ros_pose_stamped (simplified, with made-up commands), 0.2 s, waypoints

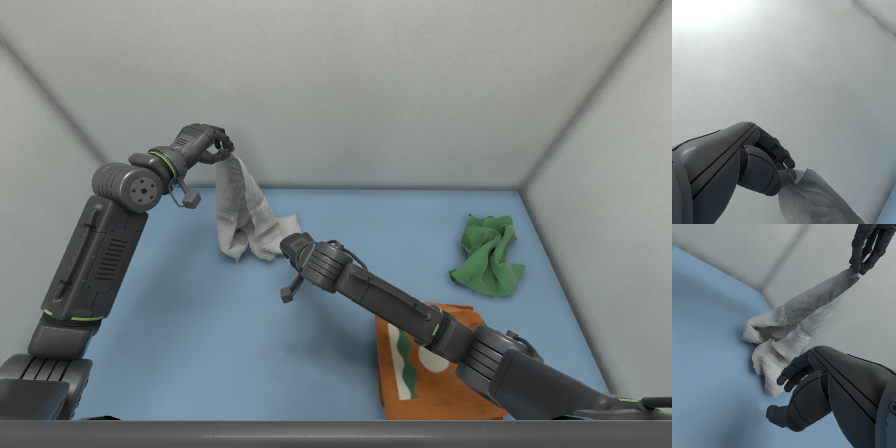R 451 98 892, 14 10 -99, 81 56 17, 26, tips 12 20 104, 18 59 105, 3 59 105, -11 59 102, -23 61 91. L 596 222 1091, 58 -28 -76, -69 32 -65, 0, tips 13 -35 103, 18 -47 105, 4 -47 104, -11 -42 102, -23 -44 92. Base. Head 0 54. Camera 126 2 1498, 58 0 -82, 0 -100 0
right_pose: {position: {x: 0.4515, y: 0.0979, z: 0.8920}, orientation: {x: 0.461, y: 0.883, z: 0.076, w: 0.039}}
right_gripper: {position: 0.0260}
right_thumb: {thumb_x: 0.0122, thumb_y: 0.0201, thumb_z: 0.1043}
right_index: {index_x: 0.0176, index_y: 0.0587, index_z: 0.1053}
right_middle: {middle_x: 0.0031, middle_y: 0.0586, middle_z: 0.1051}
right_ring: {ring_x: -0.0108, ring_y: 0.0588, ring_z: 0.1023}
right_little: {little_x: -0.0228, little_y: 0.0608, little_z: 0.0913}
left_pose: {position: {x: 0.5961, y: 0.2221, z: 1.0914}, orientation: {x: -0.504, y: 0.793, z: -0.292, w: 0.182}}
left_gripper: {position: 0.0000}
left_thumb: {thumb_x: 0.0131, thumb_y: -0.0350, thumb_z: 0.1032}
left_index: {index_x: 0.0181, index_y: -0.0466, index_z: 0.1050}
left_middle: {middle_x: 0.0039, middle_y: -0.0470, middle_z: 0.1045}
left_ring: {ring_x: -0.0110, ring_y: -0.0421, ring_z: 0.1023}
left_little: {little_x: -0.0231, little_y: -0.0441, little_z: 0.0922}
base: {forward: 0.0000, left: 0.0000, turn_left: 0.000}
head: {pan: 0.000, tilt: 0.951}

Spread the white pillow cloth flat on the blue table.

right_pose: {position: {x: 0.4515, y: 0.0939, z: 0.8920}, orientation: {x: 0.463, y: 0.882, z: 0.077, w: 0.042}}
right_thumb: {thumb_x: 0.0121, thumb_y: 0.0192, thumb_z: 0.1042}
right_index: {index_x: 0.0176, index_y: 0.0588, index_z: 0.1053}
right_middle: {middle_x: 0.0031, middle_y: 0.0584, middle_z: 0.1052}
right_ring: {ring_x: -0.0107, ring_y: 0.0588, ring_z: 0.1023}
right_little: {little_x: -0.0227, little_y: 0.0608, little_z: 0.0913}
left_pose: {position: {x: 0.5961, y: 0.2181, z: 1.0914}, orientation: {x: -0.503, y: 0.790, z: -0.297, w: 0.187}}
left_thumb: {thumb_x: 0.0143, thumb_y: -0.0450, thumb_z: 0.0991}
left_index: {index_x: 0.0171, index_y: -0.0396, index_z: 0.1023}
left_middle: {middle_x: 0.0040, middle_y: -0.0443, middle_z: 0.1031}
left_ring: {ring_x: -0.0110, ring_y: -0.0425, ring_z: 0.1023}
left_little: {little_x: -0.0230, little_y: -0.0450, little_z: 0.0922}
base: {forward: 0.0000, left: 0.0018, turn_left: 0.000}
